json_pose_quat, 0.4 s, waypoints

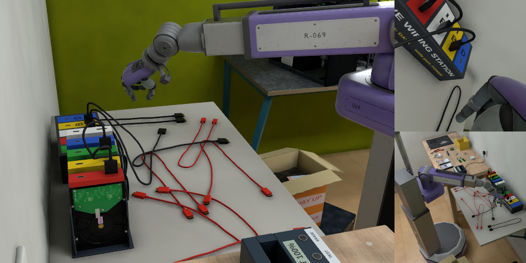R 406 -565 131, -38 -35 -86, 79 -60 -11, 11, tips 15 26 122, 15 69 123, 6 36 87, -9 31 78, -18 33 70. Base. Camera 971 518 604, -52 -74 -43, -82 57 2
{"arm": {"position": [0.406, -0.565, 0.131], "rotation": [0.070, 0.857, 0.441, -0.257], "gripper": 0.011, "thumb": [0.015, 0.026, 0.122], "index": [0.015, 0.069, 0.123], "middle": [0.006, 0.036, 0.087], "ring": [-0.009, 0.031, 0.078], "little": [-0.018, 0.033, 0.070]}, "base": [0.000, 0.000, 0.000]}

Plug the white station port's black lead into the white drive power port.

{"arm": {"position": [0.352, -0.552, 0.041], "rotation": [0.146, 0.835, 0.382, -0.369], "middle": [0.006, 0.036, 0.086], "ring": [-0.009, 0.031, 0.077], "little": [-0.018, 0.032, 0.070]}}
